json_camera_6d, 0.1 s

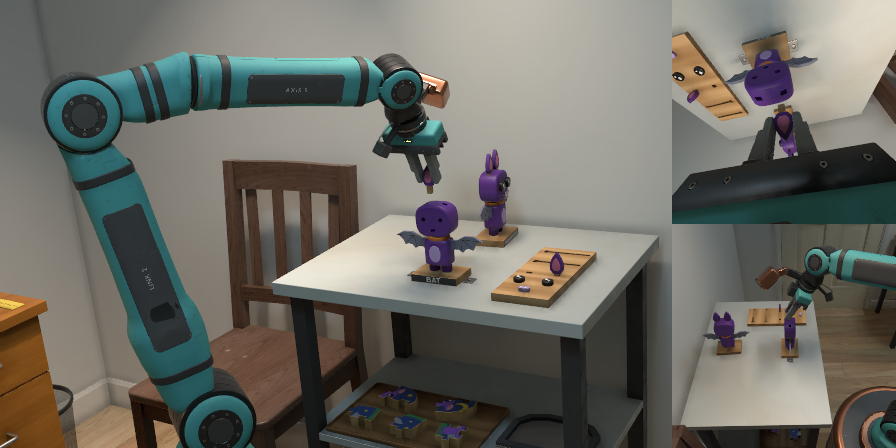R 180 -94 1775, 33 72 61, -83 -8 55, 24. Camera 642, -10 -95 -28
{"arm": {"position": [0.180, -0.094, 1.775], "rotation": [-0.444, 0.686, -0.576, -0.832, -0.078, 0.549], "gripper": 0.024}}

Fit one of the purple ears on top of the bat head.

{"arm": {"position": [0.173, -0.084, 1.775], "rotation": [-0.447, 0.683, -0.578, -0.833, -0.081, 0.548], "gripper": 0.000}}
